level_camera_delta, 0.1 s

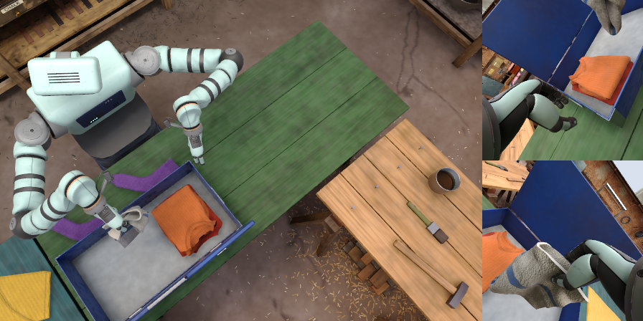R -339 1148 167, 6 100 -6, 67 -8 -74, 6, tips 11 25 104, 18 43 106, 8 45 106. L -131 1249 423, 0 100 0, -32 0 95, 28, tips 13 -19 104, 18 -60 106, 4 -60 106. Base. Camera 1470, 2 95 31, 100 -2 0

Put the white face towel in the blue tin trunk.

R490516500501500501494t505530487i497479489m496488493 L500500500500500500501t500500500i500500500
